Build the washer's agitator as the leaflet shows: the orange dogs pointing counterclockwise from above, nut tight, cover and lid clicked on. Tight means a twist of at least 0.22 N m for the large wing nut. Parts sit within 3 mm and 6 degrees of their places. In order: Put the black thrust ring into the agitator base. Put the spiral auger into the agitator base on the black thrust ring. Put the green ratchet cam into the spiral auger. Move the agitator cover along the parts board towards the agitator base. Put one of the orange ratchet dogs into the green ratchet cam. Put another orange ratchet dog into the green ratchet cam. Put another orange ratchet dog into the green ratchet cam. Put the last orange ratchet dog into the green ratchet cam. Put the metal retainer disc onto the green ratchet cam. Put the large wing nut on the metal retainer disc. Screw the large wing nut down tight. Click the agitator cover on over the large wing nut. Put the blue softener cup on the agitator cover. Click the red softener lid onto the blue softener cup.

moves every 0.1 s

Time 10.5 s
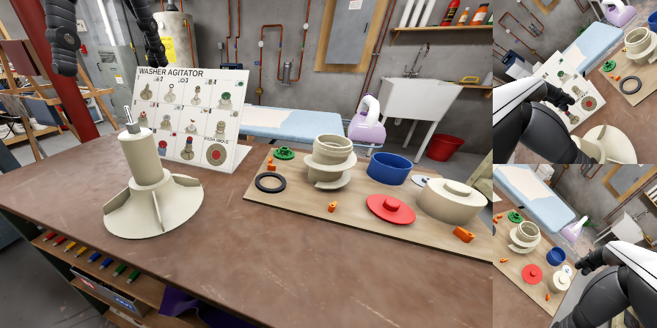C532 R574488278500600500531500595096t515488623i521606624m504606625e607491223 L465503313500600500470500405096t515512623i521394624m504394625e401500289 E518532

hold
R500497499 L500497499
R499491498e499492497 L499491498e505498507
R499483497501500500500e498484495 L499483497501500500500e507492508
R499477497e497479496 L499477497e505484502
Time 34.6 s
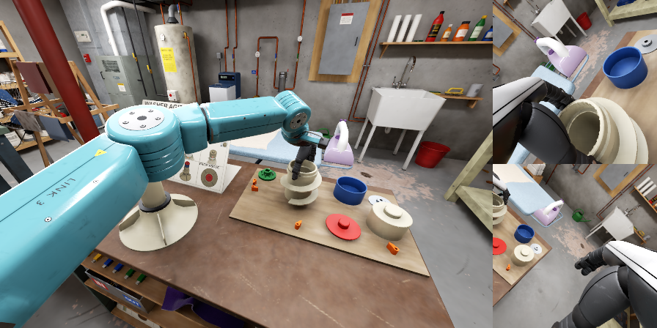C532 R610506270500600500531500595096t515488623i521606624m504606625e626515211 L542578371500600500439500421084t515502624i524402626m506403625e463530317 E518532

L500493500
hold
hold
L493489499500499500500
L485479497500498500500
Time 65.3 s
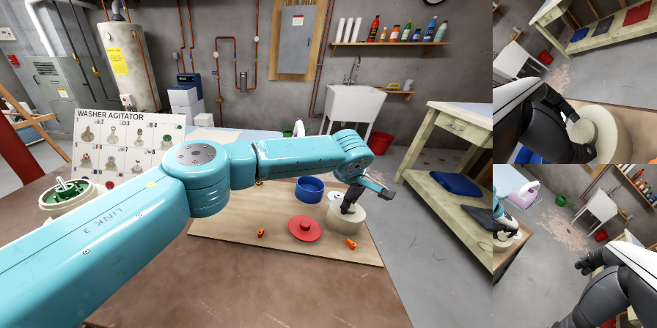C532 R610506270500600500531500595096t515488623i521606624m504606625e626515211 L570591347500600500426500433022t515480624i515429625m506457574e482542310 E518532

Lt501486497i502513497
Lt501486497i502514497m500500497
L500499500m500500497
L500494500m500500497
L500487500m500500497
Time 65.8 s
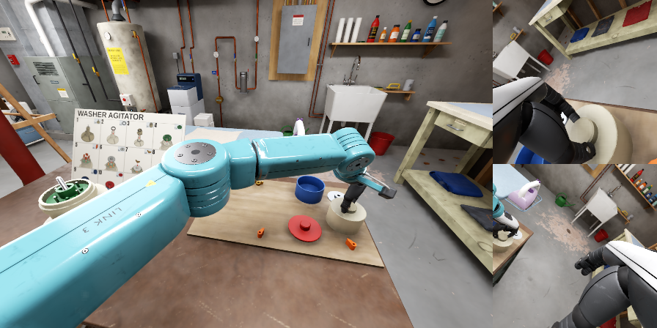C532 R610506270500600500531500595096t515488623i521606624m504606625e626515211 L570590346500600500426500433021t515479624i515430625m506457569e482541310 E518532

L500485500
L500486499m500500497
L500492499
Lm500500497
hold
hold
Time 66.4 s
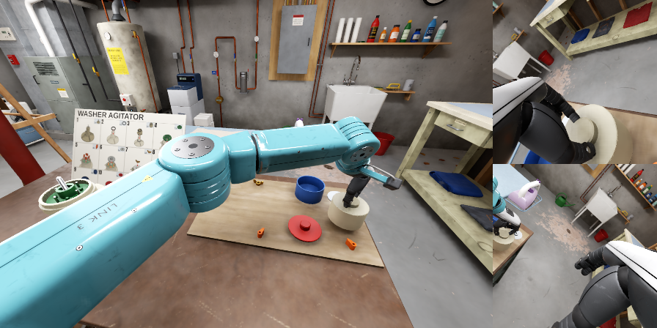C532 R610506270500600500531500595096t515488623i521606624m504606625e626515211 L570585346500600500426500433021t515479624i515430625m506457565e482539310 E518532

L492493499m500499498
L482487498
L467486496
L456490493
L447493495e443490518
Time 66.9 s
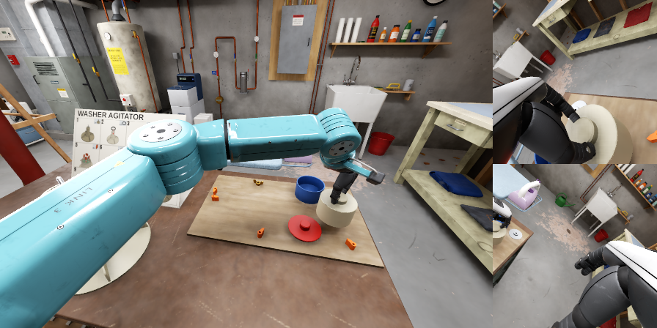C532 R610506270500600500531500595096t515488623i521606624m504606625e626515211 L560581345500600500426500433021t515479624i515430625m506456563e467535316 E518532

L443495500e442493514
L443496511e444497509
L445496522e450501505
L451497533e458503501
L457501538e469506500
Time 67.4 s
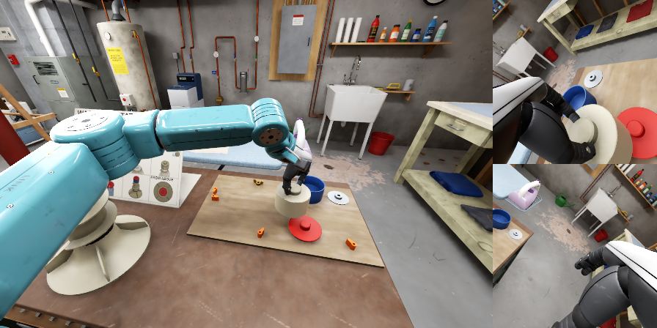C532 R610505270500600500531500595096t515488623i521606624m504606625e626515211 L529578352500600500426500433021t515479624i515430625m506456563e439534321 E518532

L465509536500500500500e475508499
L473517529
L485519516
L494519506
L499516500
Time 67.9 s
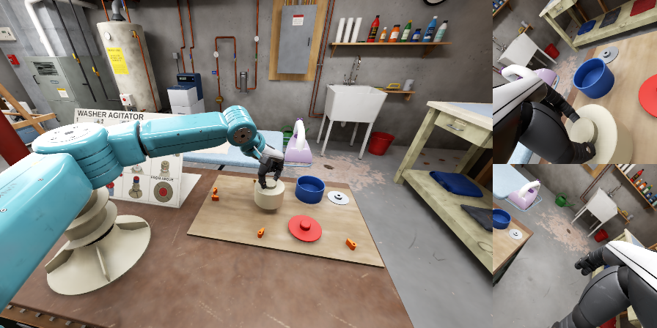C532 R610506270500600500531500595096t515488623i521606624m504606625e626515211 L517586364500600500426500433021t515479624i515430625m506456563e431539320 E518532

L501513500
L501511500
L500510499
L500505499
hold
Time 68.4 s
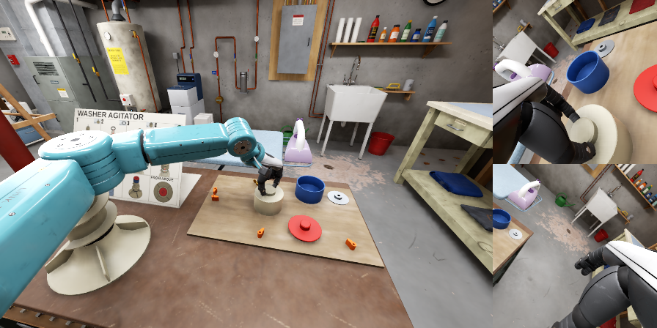C532 R610506270500600500531500595096t515488623i521606624m504606625e626515211 L517591364500600500426500433021t515479624i515430625m506456563e431542321 E518532

L500500500
hold
Lt501490498i501510498
Lt500497500i500503500
Lt500501500i500499500
Lt500501500i500499500
Lt500502500i500498500
Lt500502500i500498500
Lt500506500i500494500m500500502
Li500494500m500501506
Lt500503500
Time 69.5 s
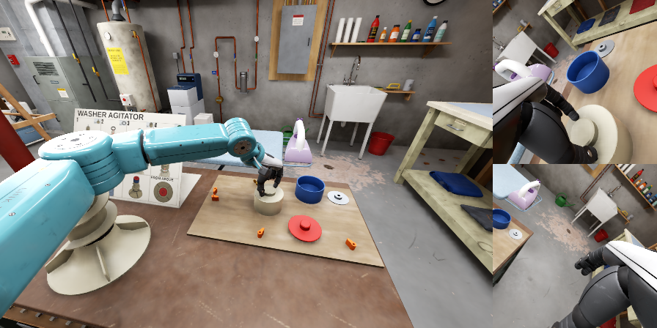C532 R610506270500600500531500595096t515488623i521606624m504606625e626515211 L517591364500600500426500433030t515485624i515423626m506456565e431542321 E518532

Lm500500506
L500498500i500499500m500500506
L500490500m500500505
L499480501500499500500t500496500i500503500m500500504
L496477502500494500500t500491500i500509500
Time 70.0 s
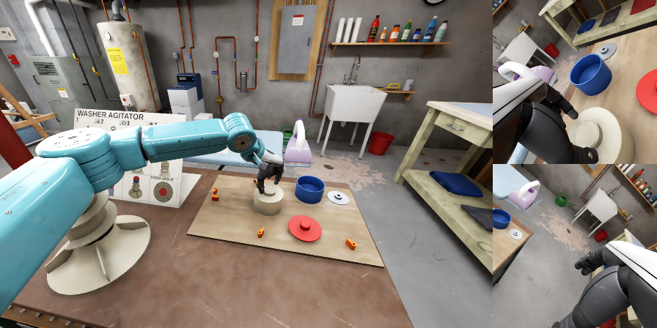C532 R610506270500600500531500595096t515488623i521606624m504606625e626515211 L517587364500600500426500432031t515485624i515421626m506457573e431540320 E518532

L491479503499487499500t500488500i500513500
L482487505499476499500t500489500i500512500e491487497
L475495508498466498500t500496500i500507500e490490497
L472500508499461497500t500497500e493493498
L471503509499460497500i500504499e496496499
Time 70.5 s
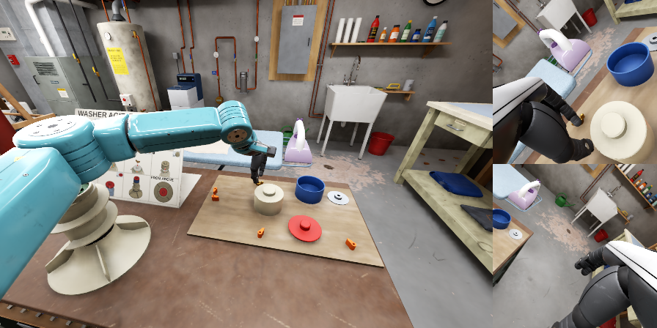C532 R610506270500600500531500595096t515488623i521606624m504606625e626515211 L509581367503600499459500409013t515474625i515435626m506457574e428535319 E518532

L471503509499460497500t501494499i501507498m500500498e498497499
L471504508499460497500t500499500i500501500m499500500e502498500
L471504508500459498500t500499500i500498500
L471505508501459498500m500500501
L472506508501460498500
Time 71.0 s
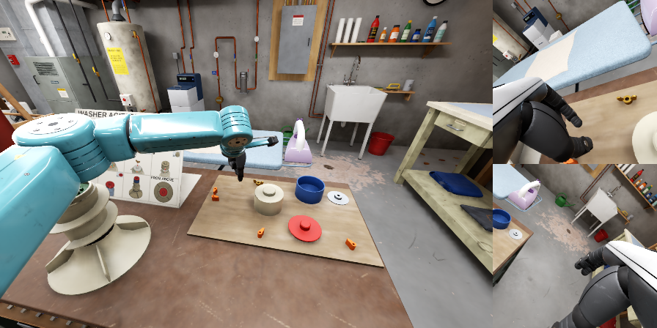C532 R610506270500600500531500595096t515488623i521606624m504606625e626515211 L492583372509600504539500408009t515471624i516437625m506456574e428535320 E518532

L472507508501460498500
L472508507502460498500e511504502
L472510507503460498500e512504502
L473515508503461499500
L475520507502464499500
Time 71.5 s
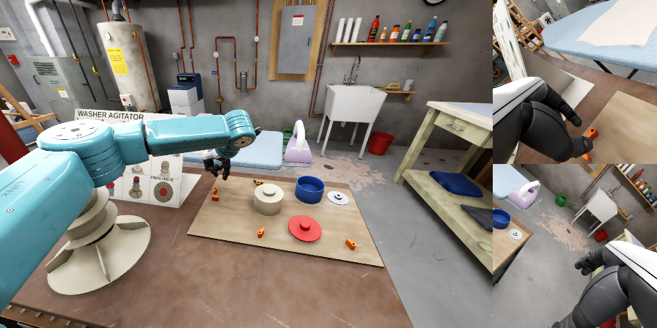C532 R610506270500600500531500595096t515488623i521606624m504606625e626515211 L476588376507599514591500458010t515471624i516436625m506456574e434538321 E518532

L483523505501475500500
L491522503501487500500
L497515501501495500500
hold
hold
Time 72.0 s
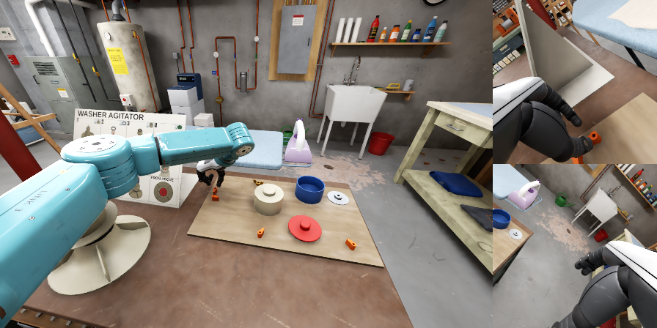C532 R610506270500600500531500595096t515488623i521606624m504606625e626515211 L471597378503599517598500482010t515471624i516436625m506456574e437544321 E518532

hold
L500507499500501500500
L500514498
L500516499500501501500
L500514500
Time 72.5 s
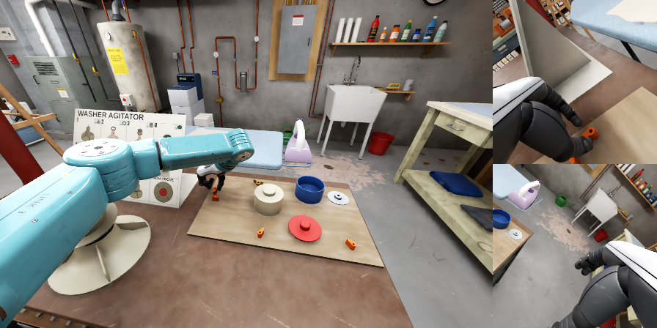C532 R610506270500600500531500595096t515488623i521606624m504606625e626515211 L471601377503598517598500481010t515471624i516436625m506456574e437546321 E518532

L500508500
hold
hold
Lt500497500i500501500
Lt500494500i500503501
hold
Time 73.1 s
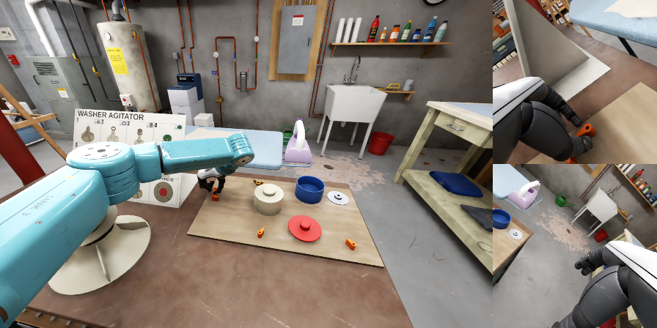C532 R610506270500600500531500595096t515488623i521606624m504606625e626515211 L471603377503599517598501480007t515469624i516437625m506456574e437547321 E518532

Lt500495500i500504500
Lt500495500i501507500
Lt500496500
Lt500495500i501506500
Lt500498499i500503499
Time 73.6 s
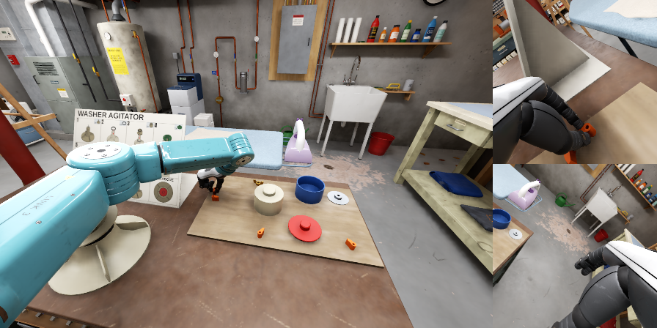C532 R610506270500600500531500595096t515488623i521606624m504606625e626515211 L471603377503599517598501480000t515463625i516443626m506456574e437547321 E518532

Lt501493497i501507497m500500498
Lm500500497
Lt500491497i501508497m500500497
Lt500492498i501508498m500500497
L500499500m500500497
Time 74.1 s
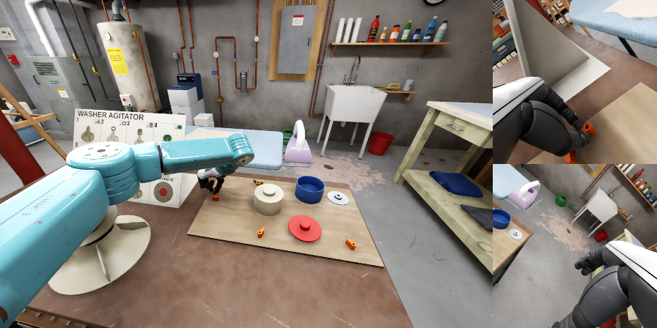C532 R610506270500600500531500595096t515488623i521606624m504606625e626515211 L471603377503599517598501480000t515463624i516444626m506456571e437547321 E518532

L500491500m500500497
L500482500e499488500
L500477500t501492498m500500497e499485500
L500475500e499485500
L500475500e499483499
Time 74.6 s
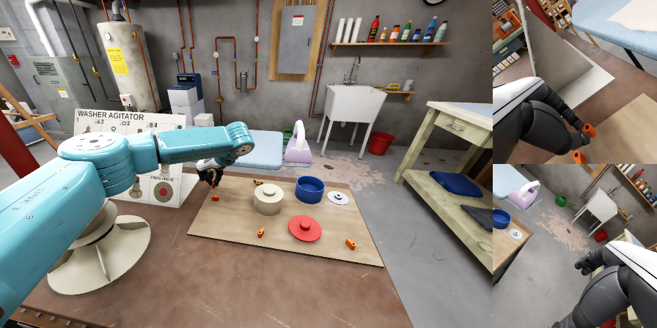C532 R610506270500600500531500595096t515488623i521606624m504606625e626515211 L471594377503598517598501480000t515463625i516444626m506456567e437542321 E518532

L500475500m500499498e500479498
L500474500e502479498
L500475500e502478497
L500475500e502477496
L500475500e503478496
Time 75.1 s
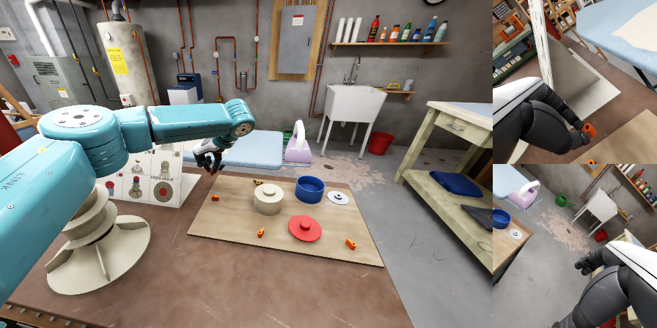C532 R610506270500600500531500595096t515488623i521606624m504606625e626515211 L471581377503599517598501480000t515463625i516444626m506455565e437530320 E518532

L500474500e503479495
L501475500e504478494
L501475500e504478493
L500475500e505482494
L500476500e505485495
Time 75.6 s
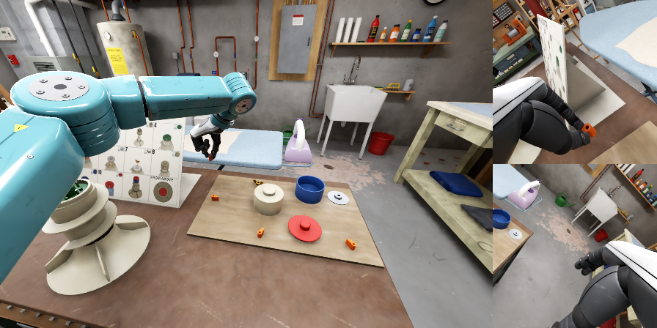C532 R610506270500600500531500595096t515488623i521606624m504606625e626515211 L471567377503598517598500480000t515463625i516444626m506455565e440519317 E518532

L500481500e502490495
L500489500
hold
hold
hold
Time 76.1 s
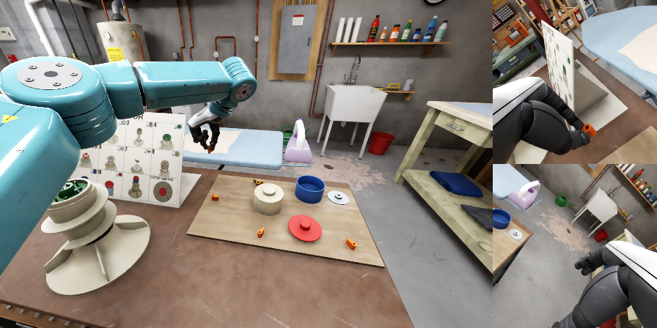C532 R610505270500600500531500595096t515488623i521606624m504606625e626515211 L471561377503599517598501480000t515463625i516444626m506455565e441516316 E518532

B500499501
B500494510
B499485525
B499475541
B500467554
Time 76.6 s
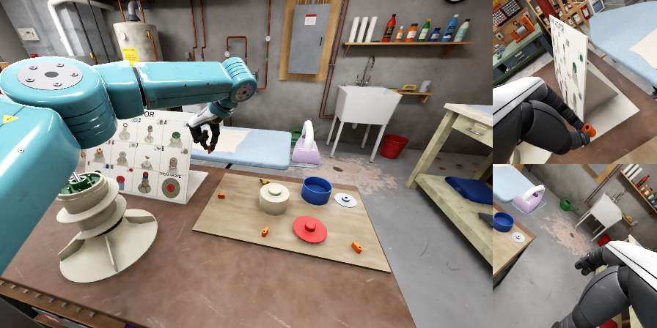C532 R610505270500600500531500595096t515488623i521606624m504606625e628515213 L471562377503599517598500480000t515463625i516444626m506455565e440516314 E518532

B500463562
B500461564
B500463561
B500468554
B500476541
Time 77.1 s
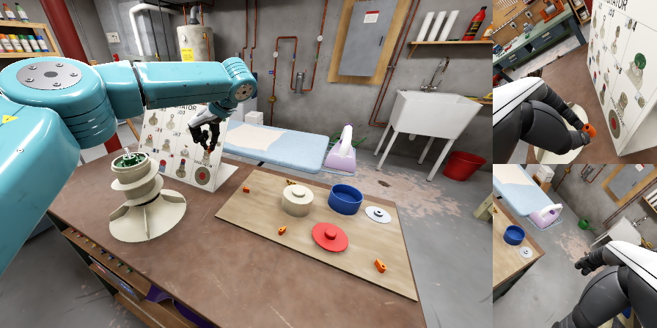C532 R610505270500600500531500595096t515488623i521606624m504606625e626515211 L471562377503598517598501480000t515463625i516444626m506455565e440516316 E518532

B500485525
hold
hold
hold
hold
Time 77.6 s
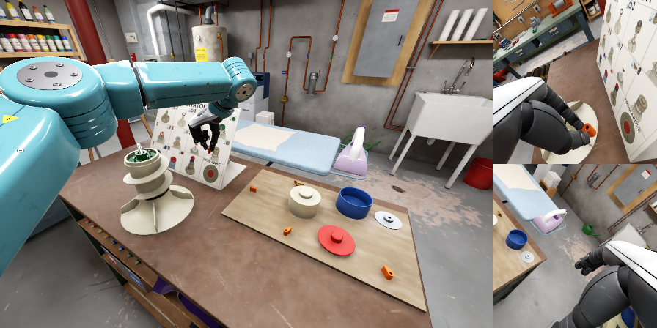C532 R610505270500600500531500595096t515488623i521606624m504606625e626515211 L471562377503599517598500480000t515463625i516444626m506455565e441516316 E518532

hold
hold
hold
L494490499500506500500
L488480498500514500500
